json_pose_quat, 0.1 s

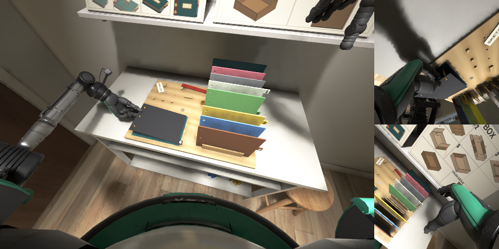R 413 -268 412, 0 0 -100, 100 0 0, 96, tips 15 -12 123, 21 106 124, 4 106 125, -13 107 122, -28 104 102. L 484 224 57, -22 -96 -19, -5 -18 98, 0, tips 15 -42 124, 23 -54 126, 6 -54 125, -10 -43 56, -22 -42 51. Base. Head 1 52. Camera 103 2 526, 55 1 -83, 2 -100 0
{"right": {"position": [0.413, -0.268, 0.412], "rotation": [0.001, -0.707, -0.707, 0.001], "gripper": 0.096, "thumb": [0.015, -0.012, 0.123], "index": [0.021, 0.106, 0.124], "middle": [0.004, 0.106, 0.125], "ring": [-0.013, 0.107, 0.122], "little": [-0.028, 0.104, 0.102]}, "left": {"position": [0.484, 0.224, 0.057], "rotation": [0.634, 0.765, -0.089, -0.067], "gripper": 0.000, "thumb": [0.015, -0.042, 0.124], "index": [0.023, -0.054, 0.126], "middle": [0.006, -0.054, 0.125], "ring": [-0.010, -0.043, 0.056], "little": [-0.022, -0.042, 0.051]}, "base": [0.000, 0.000, 0.000], "head": [0.024, 0.915]}

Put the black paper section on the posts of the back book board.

{"left": {"position": [0.483, 0.223, 0.052], "rotation": [0.570, 0.814, -0.093, -0.062], "thumb": [0.023, -0.089, 0.091], "index": [0.016, -0.026, 0.110], "middle": [0.004, -0.028, 0.107], "little": [-0.021, -0.041, 0.051]}, "head": [0.025, 0.914]}
